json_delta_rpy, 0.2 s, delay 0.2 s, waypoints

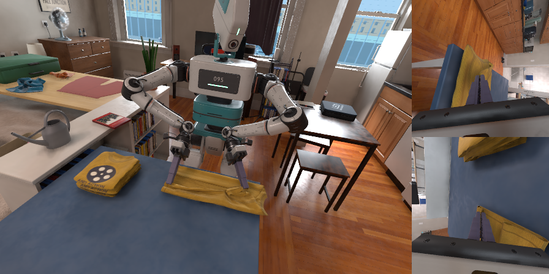R 528 -89 828, 81 2 -59, -59 -1 -81, 3. L 447 222 833, 72 45 -53, 45 28 85, 3. Base. Camera 1120 174 1442, -84 -18 -51, -26 96 9

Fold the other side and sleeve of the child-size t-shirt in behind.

{"right": {"position": {"x": 0.1, "y": -0.1, "z": 0.2}, "rotation": {"roll": 0.0, "pitch": 0.2, "yaw": 0.0}, "grip": 0.21}, "left": {"position": {"x": 0.2, "y": 0.3, "z": 0.1}, "rotation": {"roll": 0.2, "pitch": 0.5, "yaw": 0.0}, "grip": 0.20}, "base": {"forward": -0.3, "left": 0.0, "turn_left": 0.0}}
